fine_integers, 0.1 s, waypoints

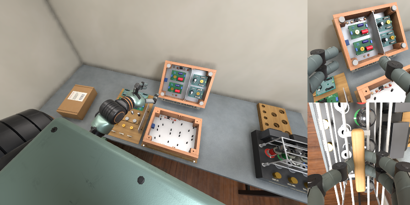R 538 -608 1045, 6 0 -100, 99 14 6, 9, tips 0 -13 144, 12 14 146, -12 14 146. L 472 218 1121, 90 -20 -38, -25 -96 -10, 59, tips 0 39 146, 12 -37 147, -12 -37 147. Base. Camera 118 28 1608, 50 25 -83, 43 -90 0
53754,-60752,104541,20299,23359,617,900,0,-1254,14404,1152,1355,14620,-1151,1357,14622,47185,21775,112090,25289,-4116,17179,5919,0,3879,14550,1151,-3750,14685,-1152,-3750,14685,0,0,0

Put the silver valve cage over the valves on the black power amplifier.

53698,-60736,103783,20316,23365,634,0,0,2153,12103,1151,-1725,12837,-1151,-1732,12836,47149,21849,112088,25276,-4102,17181,5949,0,3882,14622,1151,-3783,14689,-1152,-3784,14689,3,-52,0
